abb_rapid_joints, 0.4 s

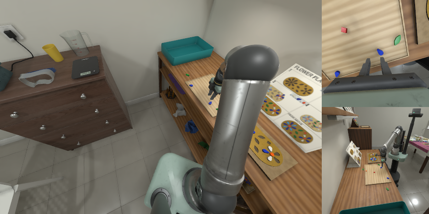R joints -20 34 -22 96 15 53 52, 578 38 71, -1 0 -100, -87 -50 1, 29. Torso joints 421. Base. Camera -1 177 641, 52 21 -82, 38 -93 0
MoveAbsJ [-20.4,34.5,-22.4,96.1,15.5,53.0,52.0], vmax, fine, tool0;
g_MoveTo 28.9;
Set_torso [420.7];
Set_base [0.0,0.0,0.0];

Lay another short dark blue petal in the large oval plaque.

MoveAbsJ [-25.4,46.4,-22.4,76.1,18.4,60.8,69.0], vmax, fine, tool0;
Set_base [-0.1,0.0,0.0];
